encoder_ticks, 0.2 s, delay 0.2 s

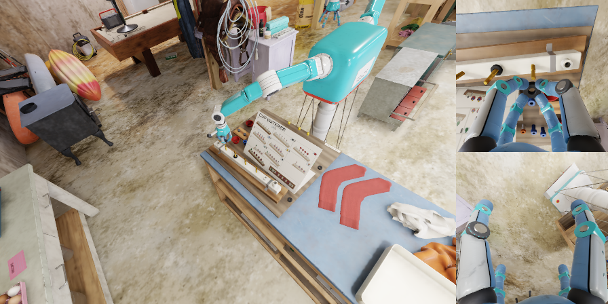R joints 71 98 -39 124 119 -105 -39, 309 -374 1256, 0 1 -100, 1 100 1, 126, tips 0 -73 123, 72 0 123, 0 72 123, -72 0 123. L joints 56 106 -102 68 -51 57 0, 245 760 999, 1 -1 -100, 76 65 0, 19, tips 0 16 123, 16 0 124, 0 -17 124, -16 0 124. Torso joints 562. Base. Camera -417 1179 1849, 53 -34 -78, -67 -73 -14
2853,3160,1605,3455,3398,858,1605,126,0,-73,123,72,0,123,0,72,123,-72,0,123,2680,3250,885,2825,1473,2692,2051,19,0,16,123,16,0,124,0,-17,124,-16,0,124,562,0,0,2048

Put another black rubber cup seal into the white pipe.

2852,3160,1605,3456,3398,858,1605,126,0,-73,123,72,0,123,0,72,123,-72,0,123,2698,3201,806,2780,1532,2653,2012,4,0,10,121,9,2,121,0,-11,121,-10,2,121,563,0,0,2048
